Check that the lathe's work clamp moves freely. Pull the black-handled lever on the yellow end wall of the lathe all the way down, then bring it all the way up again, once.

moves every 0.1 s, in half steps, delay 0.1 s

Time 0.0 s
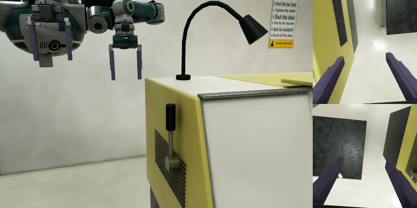C512 R423502415500600500596500527080e370458409 L473520441502600493404500474080e498456494

hold
L501500497496498501500
L503500491490496500500
L506500484481494501500
L507502478474492501500
L509502474470488502500
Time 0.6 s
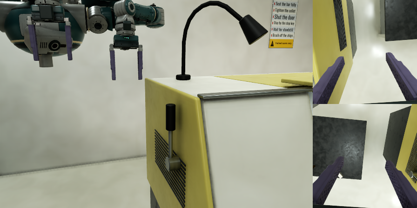C512 R423502415500600500596500527080e370458409 L474520439501599483404496471080e498459497

L511500470466488504500
L512500468465488505500
L511500466465488505500
L511498466465488505500
L512498465465488505500
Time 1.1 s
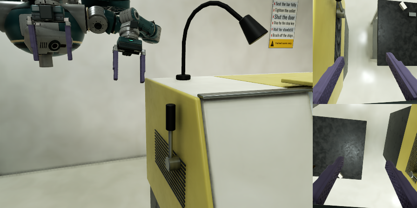C512 R423502415500600500596500527080e370458409 L477520431502589454408483464080e494474509

L513496462466486507500
L513496459465486509500e474534525
L516494453467482508500
L519494446471476508493
L516490443482472505500
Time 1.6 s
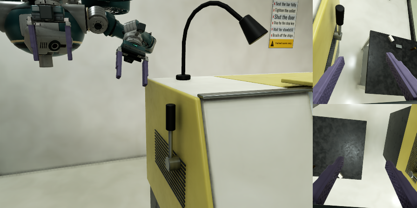C512 R423502416500600500596500527080e370458409 L481519420505572430416465459080e488485516

L513490448492470503500
L514490457499468498500
L516490470505470497491e519500429
L515490475507472495493e504520429
L510490476508472494500e492536421
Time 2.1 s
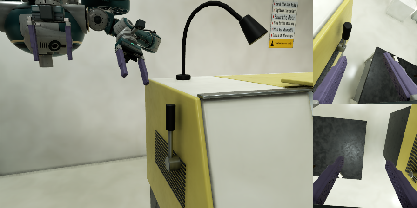C512 R423502415500600500596500527080e370458409 L485516408524569431429464439066e493485501

L511486473511468495496
L511482470514468493500
L512480472516468491496e476510391
L513476474516468491500e480488400
L516472474516466491496e479472405
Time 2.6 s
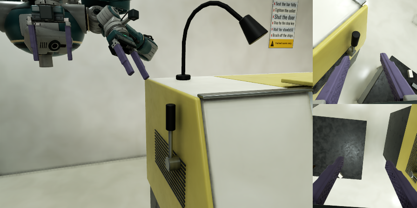C512 R423502416500600500596500527080e370458409 L488512402545574450448476418058e489492477

L513470474516470491500e488442416
L515470475516472491500e501412431
L522464475516470491496e496404437
L526458475515468494500e480410439
L527452472514468495500e468420442
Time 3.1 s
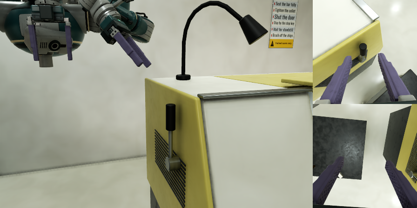C512 R423502415500600500596500527080e370458409 L492504395561575476472493404050e486476455

Re500500500 L528450471511470495500e459430448
Re500498500 L525454473505474494500e458444456
L520464479501480494500e465456471
L514476488499486496500e476470483
L508486494
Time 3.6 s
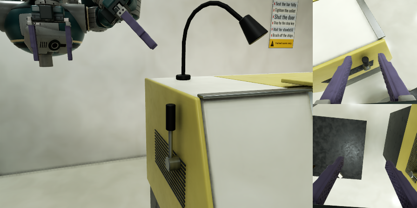C512 R423502415500600500596500527080e370458409 L499494389568574497495500400050e476459443

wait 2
L500502500500500500500
hold
R500502500 L500502500
R500508500 L500508500
R500518500e500518500 L500520500e500520500
